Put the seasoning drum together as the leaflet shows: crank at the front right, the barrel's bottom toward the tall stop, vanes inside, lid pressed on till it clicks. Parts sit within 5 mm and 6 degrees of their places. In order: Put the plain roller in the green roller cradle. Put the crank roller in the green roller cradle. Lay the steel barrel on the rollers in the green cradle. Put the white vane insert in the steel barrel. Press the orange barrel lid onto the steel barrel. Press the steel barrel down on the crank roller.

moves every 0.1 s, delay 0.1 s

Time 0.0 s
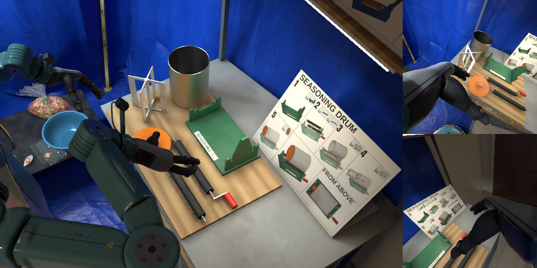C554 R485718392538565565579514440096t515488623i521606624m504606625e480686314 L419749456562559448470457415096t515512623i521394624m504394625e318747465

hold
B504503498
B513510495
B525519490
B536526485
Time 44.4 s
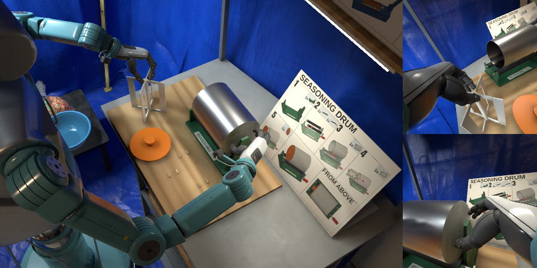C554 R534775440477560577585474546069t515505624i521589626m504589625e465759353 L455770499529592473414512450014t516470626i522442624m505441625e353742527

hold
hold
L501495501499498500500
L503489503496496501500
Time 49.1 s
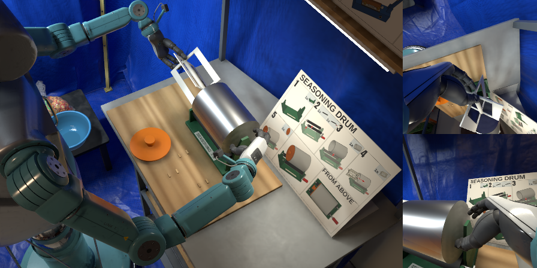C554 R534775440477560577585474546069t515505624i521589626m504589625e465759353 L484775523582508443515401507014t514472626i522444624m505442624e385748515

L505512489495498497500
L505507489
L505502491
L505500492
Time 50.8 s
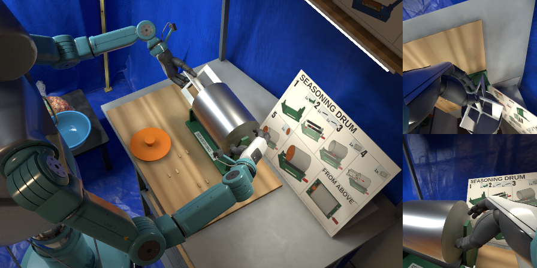C554 R534775441477560577585474546069t515505624i521589626m504589625e465759353 L495779504583503444512402513014t514472626i522444624m505442624e391753506

L522499463499500500500
L521500465
L518500470
L514500476
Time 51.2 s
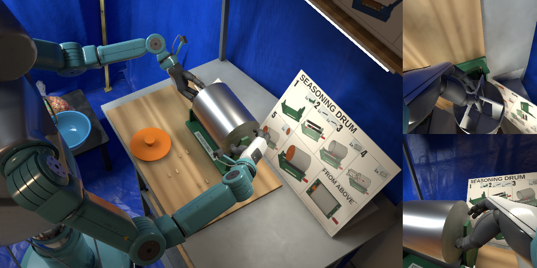C554 R534775440477560577585474546069t515505624i521589626m504589625e465759353 L504779488583502444512402513014t514472626i522444624m505442624e397753499

L510501482
L507501487
L504500492
L502500496
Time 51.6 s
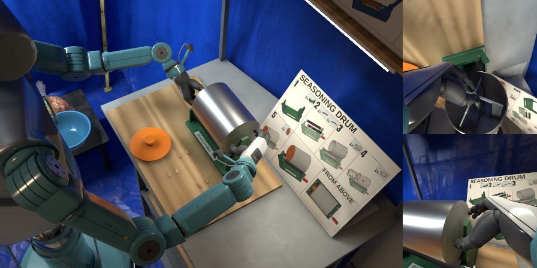C554 R534775440477560577585474546069t515505624i521589626m504589625e465759353 L508779481583502444512402513014t514472626i522444624m505442624e400753496

hold
hold
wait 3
Lt498514499i500492500m501492499
Lt499513499i499492500
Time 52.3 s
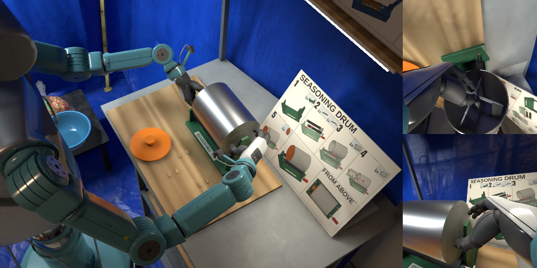C554 R534775440477560577585474546069t515505624i521589626m504589625e465759353 L509779480583502444512402513015t514473626i522444623m505441623e400753496

Li498492500m501492499
Lt499514498i499493499m500492500
Lt499507498i501494499m499494501
Lt499503499i502497500m498493503
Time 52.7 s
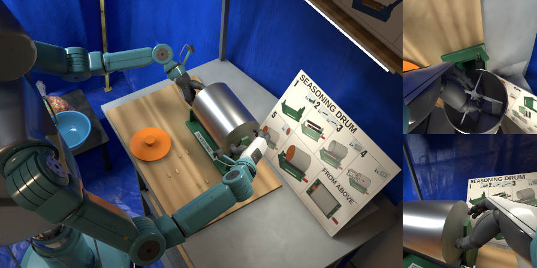C554 R534775440477560577585474546069t515505624i521589626m504589625e465759353 L509779480583502444511402514041t512489624i521434623m506433623e401753496

L499502500500500500500t499498500m498495504
Lm498497503
Lm499501501
Lm500505499
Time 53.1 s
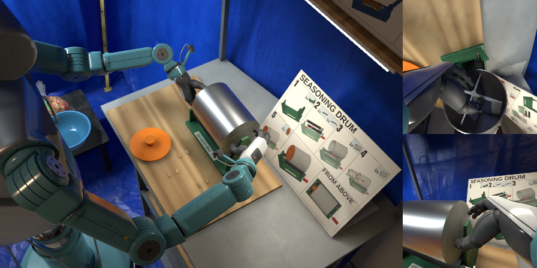C554 R534775441477560577585474546069t515505624i521589626m504589625e465759353 L509779481583502444511402513041t511488624i522433623m504430626e400753496

Lm501507497
Lm502506496
L500499501t504496500i499491502m500488500
L497497508501500500500t504498500i499488502m499484502
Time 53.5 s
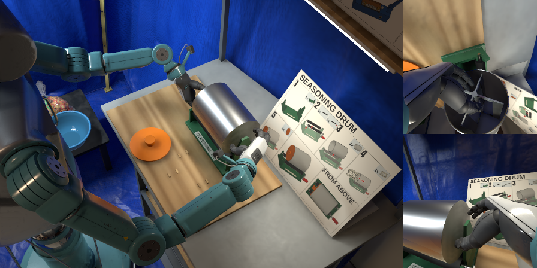C554 R534775440477560577585474546069t515505624i521589626m504589625e465759353 L509779480583502444511402514039t512487624i522431624m506435623e400753496

L493495515502501500500m499486502
L487494522506503499500m499489501
L483491524510505498500m499492500e486497521
L482490516514506498500m499497500
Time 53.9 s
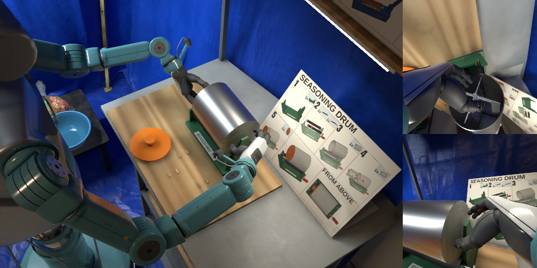C554 R534775441477560577585474546069t515505624i521589626m504589625e465760353 L504776488581506441510401505050t515485624i521421625m504419625e396752502

L482492506517507498500m500502500
L482494501518508498500
L481496499517508498500
L481499496517508498500
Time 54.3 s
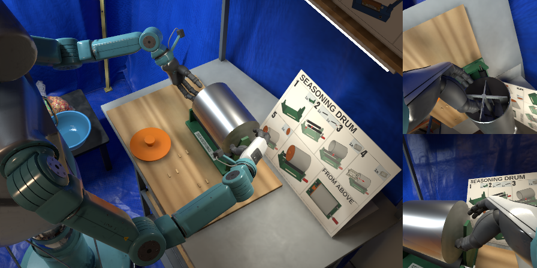C554 R534775440477560577585474546069t515505624i521589626m504589625e465760353 L496774490575519436506403478050t515485624i521421625m504420625e390752508

L482501493518508497500
L482502489518508497500
L482505486517508498500
L482506485517508498500
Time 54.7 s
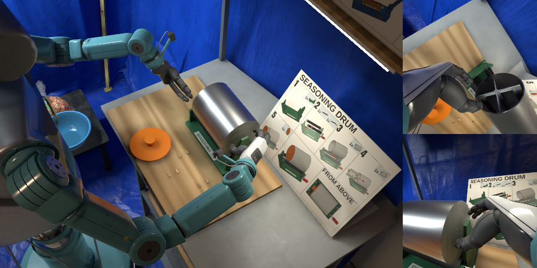C554 R534775440477560577585474546069t515505624i521589626m504589625e465760353 L487776485568534435499412453050t515485624i521421625m504420625e384754511

L482506485518508498500
L481506484518508498500
L481506485517508498500
L482506485517508498500
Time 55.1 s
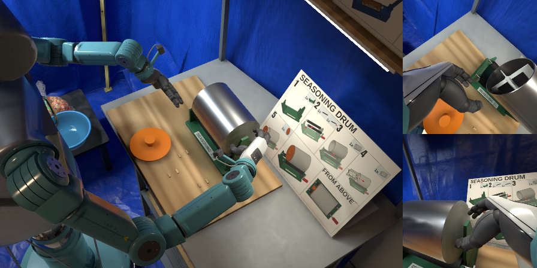C554 R534775440477560577585474546069t515505624i521589626m504589625e465760353 L479779479562549438489428432050t515485624i521421625m504421625e379755512

L482506484517508498500e493500502
L482506484518508497500e493500502
L481507484518508498500
L481507484517508498500
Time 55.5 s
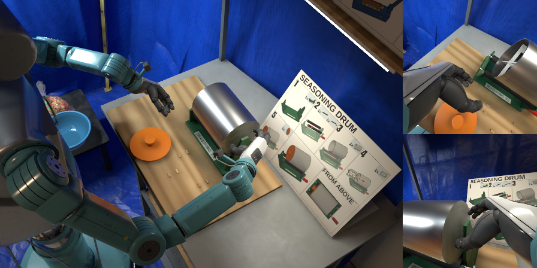C554 R534775440477560577585474546069t515505624i521589626m504589625e465759353 L471782472557562446478449417050t515485624i521421625m504421625e376756512

L482506484517508498500
L481507484518508498500
L481509484518508498500
L482512485517508498500
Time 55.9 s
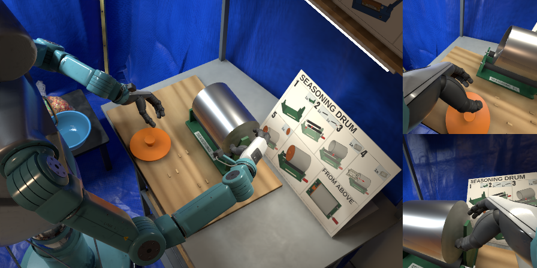C554 R534775440477560577585474546069t515505624i521589626m504589625e465759353 L462786466554573458466473410050t515485624i521421625m504421625e374758510

L482516487517508498500e496505497
L483517489516507498500e496504497
L485516491515506498500
L490511493510504499500
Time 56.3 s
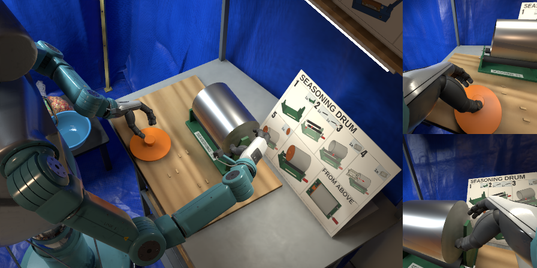C554 R534775440477560577585474546069t515505624i521589626m504589625e465760353 L455792462553580471456496410050t515485624i521421625m504421625e372760508

L495506496505503499500
hold
L499501500
hold
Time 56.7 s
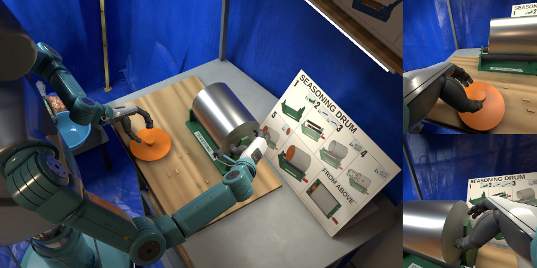C554 R534775440477560577585474546069t515505624i521589626m504589625e465760353 L454794461553581473454501411050t515485624i521421625m504421625e371761508

hold
hold
L503505499t500499500i500501500
L506510498500499501500t500493500i499504500m500502500
L509514496t500498500i500502500
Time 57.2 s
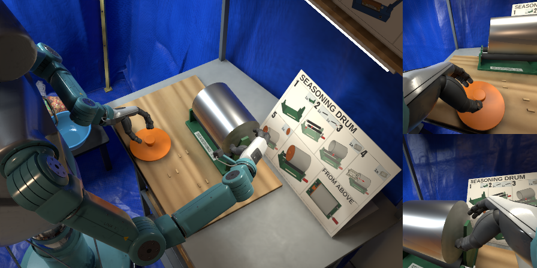C554 R534775441477560577585474546069t515505624i521589626m504589625e465760353 L455796461552581473454500411048t515484624i521422625m504421625e372762507

L510514495t500495500i500503500m500502500
L508512496t500501500i500501500m500502500
L505508498
hold
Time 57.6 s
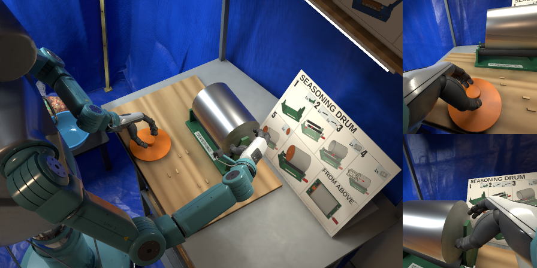C554 R534775440477560577585474546069t515505624i521589626m504589625e465760353 L458801459552581474455500411043t515482624i521424625m504423625e373763504

L500501499
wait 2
Lt500498500i500502500m500503500
Lt500495500i500504500m500505500
Li500504500m500505500
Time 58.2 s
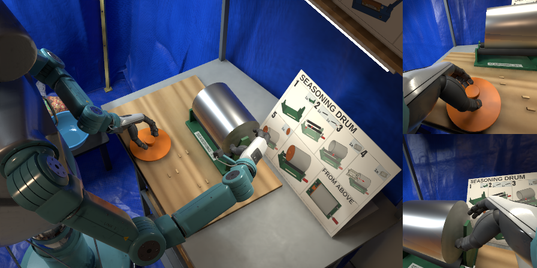C554 R534775440477560577585474546069t515505624i521589626m504589625e465760353 L458801459552581473455500411042t515482624i521425625m504425625e373763504

Lt500496500i500504500m500505500
Lt500496500i500504500m500505500
Lt500496500i500504500m500505500
Lt500496500i500504500m500505500
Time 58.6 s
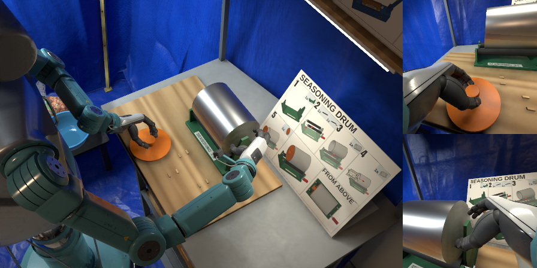C554 R534775440477560577585474546069t515505624i521589626m504589625e465760353 L458801459552581473455500411031t515477624i521430625m504431625e373763504

Lt500501500i500504500m500500499
Lt500499499i500499500m500501499
Lt501487497i500506498m500505498
Lt502475493i500513496m500509498
Lt502476493
hold
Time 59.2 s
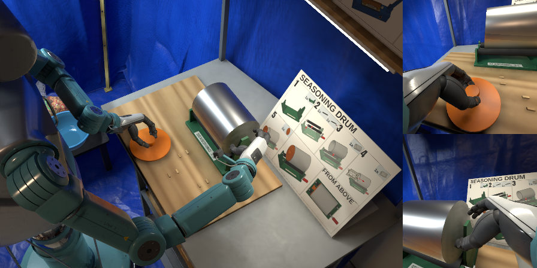C554 R534775440477560577585474546069t515505624i521589626m504589625e465760353 L458801459552581474455500411026t516474624i522434625m504433625e373763504

Lm501509497
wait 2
L503490503496498500500e503496505
L506481506493496501500e505493508
L508477511489494501500t502477493i499514496
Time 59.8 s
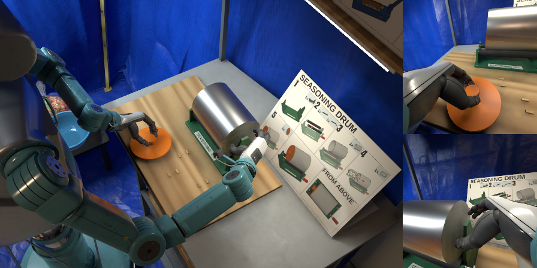C554 R534775440477560577585474546069t515505624i521589626m504589625e465759353 L459797460552580471457495410026t516474624i522434625m504433625e375762505

L509478515486492501500
L509482518485490502500t502474491i498516495m500511496
L510485518484490502500t502471490i498518494m500512496
L510487518483490502500t503469488m500512495
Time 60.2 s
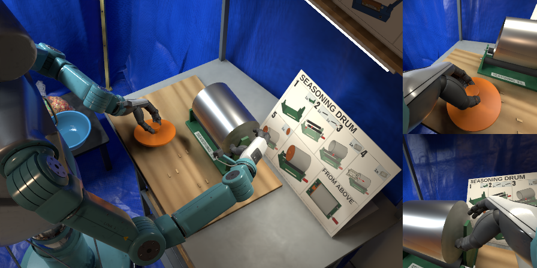C554 R534775440477560577585474546069t515505624i521589626m504589625e465759353 L464789466555574461470474408026t516474624i521434625m504433625e374760508

L510487518484490501500t503469489
L509487518484490501500e501494508
L509488518484490502500
L510488518484490502500
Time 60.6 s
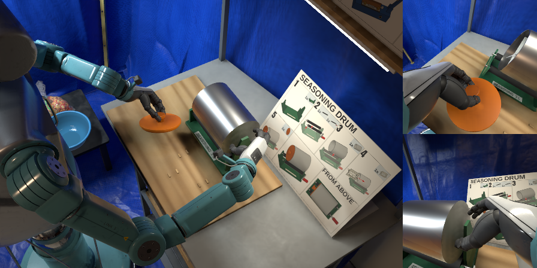C554 R534775441477560577585474546069t515505624i521589626m504589625e465760353 L468784474560565452484451414025t516474624i520434625m504433625e375758511

L510487517483490502500
L509487517483490501500
L510488517484490501500
L511491516484490502500
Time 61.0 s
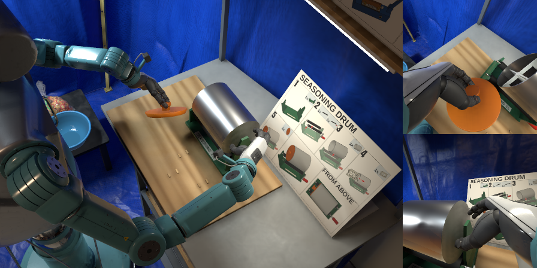C554 R534775440477560577585474546069t515505624i521589626m504589625e465760353 L472778481566553447498431428025t516474624i520434625m504433625e375756512

L514493514484490502500
L516494513484490502500
L517495513484490502500e510497498
L517496512484490501500e510497498
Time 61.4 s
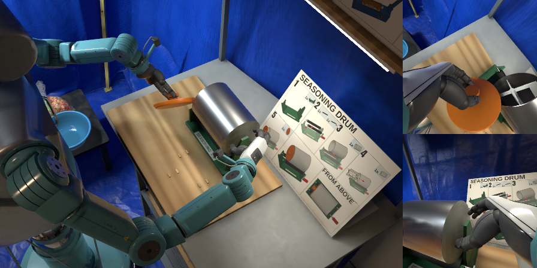C554 R534775440477560577585474546069t515505624i521589626m504589625e465760353 L479775487572542445510416447025t516474624i520434625m504433625e379756511

L517497511484490501500t502470489
L517497511484490502500
L517496511484490502500
L517496511483490501500
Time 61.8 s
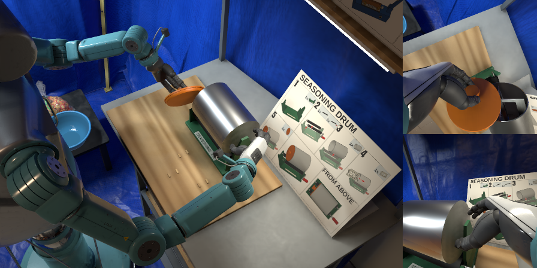C554 R534775440477560577585474546069t515505624i521589626m504589625e465760353 L487773491579531448518406471025t515474624i520434625m504433625e384755509

L517497510483490501500
L518499507484490502500
L520501504484490502500
L519503502485490502500
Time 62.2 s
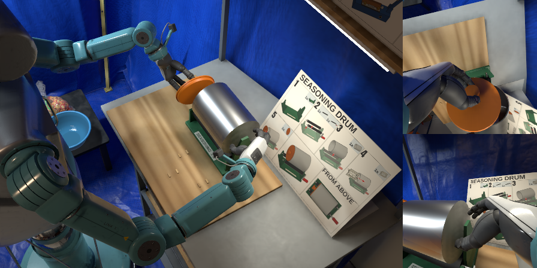C554 R534775441477560577585474546069t515505624i521589626m504589625e465760353 L495772495586521453523403499025t515474624i520434625m504433625e391754505

L517505500487492501500
L512504499491494501500
L506502499
L502500500499499500500
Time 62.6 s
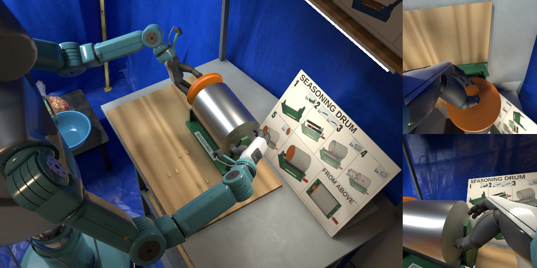C554 R534775440477560577585474546069t515505624i521589626m504589625e465760353 L501773495589516458524404514025t515474624i520434625m504433625e395754502

hold
hold
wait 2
L502503497
L504506494500502500500
